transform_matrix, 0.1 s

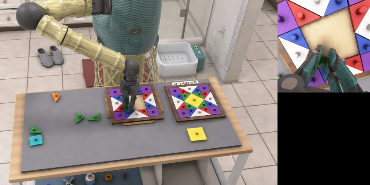R 592 -96 887, -1 0 -100, 60 80 0, 19. Base. Camera 1800 -341 2124, -71 17 -68, 18 98 6
matrix: -0.797 0.604 -0.007 0.592 0.604 0.797 0.003 -0.096 0.007 -0.001 -1.000 0.887; gripper: 0.019
base: 0.000 0.000 0.000

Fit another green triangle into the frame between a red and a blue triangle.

matrix: -0.797 0.604 -0.007 0.591 0.604 0.797 0.003 -0.096 0.007 -0.002 -1.000 0.898; gripper: 0.027
